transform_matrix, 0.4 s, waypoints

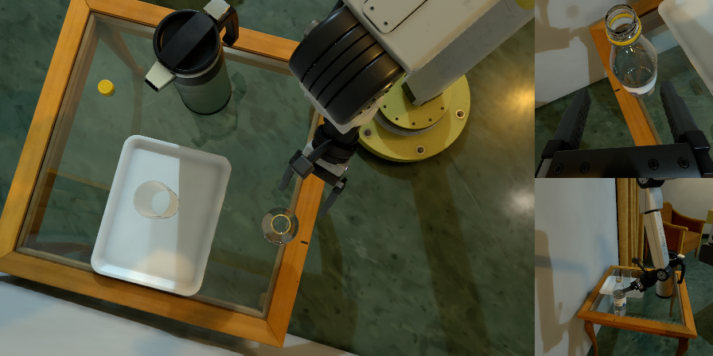R 455 130 656, 67 44 -60, 48 -87 -11, 68. Camera 545 161 1543, -6 -10 -99, -88 47 0
matrix: 0.570 0.477 0.669 0.455 0.213 -0.872 0.440 0.130 0.793 -0.108 -0.599 0.656; gripper: 0.068

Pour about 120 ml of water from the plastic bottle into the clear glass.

matrix: 0.395 0.354 0.848 0.457 0.146 -0.935 0.322 0.131 0.907 -0.004 -0.421 0.617
